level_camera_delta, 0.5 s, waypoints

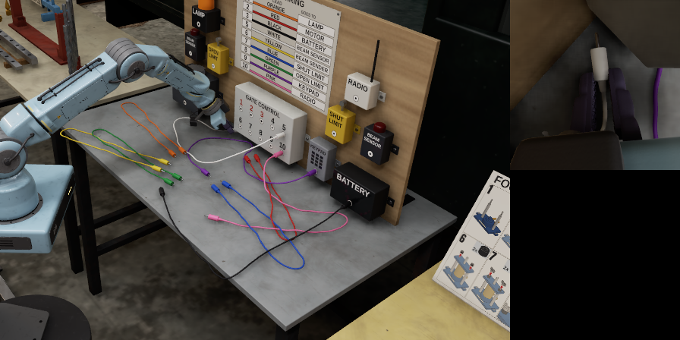R -34 989 1775, 61 79 5, 10 -1 -100, 12. Base. Camera 1004, 3 55 84, 100 -5 0

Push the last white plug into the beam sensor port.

R500480500501500501488 B500500500
